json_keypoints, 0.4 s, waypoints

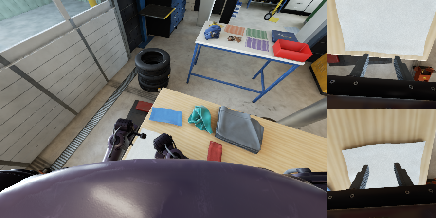R 247 2 898, 0 0 -100, -92 40 0, 54. L 325 182 896, 0 0 -100, -92 39 0, 54. Base. Head 0 58. Camera 122 1 1581, 53 0 -85, 0 -100 0
{"right": {"points": [247.6, 2.6, 1018.0, 281.2, -12.4, 897.9, 213.6, 16.9, 898.0]}, "left": {"points": [325.2, 182.1, 1015.5, 291.3, 196.5, 895.5, 359.3, 167.5, 895.6]}, "base": [0.0, 0.0, 0.000], "head": [0.001, 1.011]}

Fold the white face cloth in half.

{"right": {"points": [239.8, -2.2, 937.1, 274.1, -15.2, 817.1, 205.4, 11.3, 817.1]}, "left": {"points": [312.4, 180.9, 938.0, 277.7, 194.5, 818.1, 346.4, 167.1, 817.9]}, "base": [0.0, -0.1, 0.000]}
